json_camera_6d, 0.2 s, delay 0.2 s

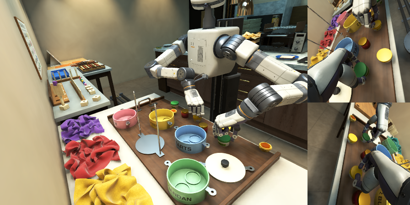R 223 68 838, 10 89 44, 22 41 -89, 7, tips 17 31 106, 18 61 107, 6 44 74, -10 40 66, -21 39 59. L 287 140 663, 10 90 43, 89 12 -45, 28, tips 15 -18 124, 15 -78 126, 6 -43 68, -9 -41 61, -21 -39 55. Base. Camera 488, -10 -90 -43
{"right": {"position": [0.223, 0.068, 0.838], "rotation": [0.969, -0.188, 0.158, 0.223, 0.406, -0.886], "gripper": 0.007, "thumb": [0.017, 0.031, 0.106], "index": [0.018, 0.061, 0.107], "middle": [0.006, 0.044, 0.074], "ring": [-0.010, 0.040, 0.066], "little": [-0.021, 0.039, 0.059]}, "left": {"position": [0.287, 0.140, 0.663], "rotation": [0.453, -0.428, 0.782, 0.885, 0.115, -0.450], "gripper": 0.028, "thumb": [0.015, -0.018, 0.124], "index": [0.015, -0.078, 0.126], "middle": [0.006, -0.043, 0.068], "ring": [-0.009, -0.041, 0.061], "little": [-0.021, -0.039, 0.055]}, "base": [0.000, 0.000, 0.000]}

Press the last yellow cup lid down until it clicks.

{"right": {"position": [0.226, 0.088, 0.848], "rotation": [0.969, -0.188, 0.158, 0.223, 0.406, -0.886], "gripper": 0.006, "thumb": [0.017, 0.032, 0.106], "index": [0.018, 0.062, 0.107], "middle": [0.006, 0.044, 0.074], "ring": [-0.010, 0.040, 0.067], "little": [-0.021, 0.039, 0.059]}, "left": {"position": [0.261, 0.095, 0.620], "rotation": [0.461, -0.427, 0.778, 0.881, 0.118, -0.457], "gripper": 0.013, "thumb": [0.015, -0.023, 0.124], "index": [0.015, -0.073, 0.125], "middle": [0.006, -0.044, 0.067], "ring": [-0.010, -0.042, 0.060], "little": [-0.021, -0.040, 0.055]}, "base": [0.000, 0.000, 0.000]}
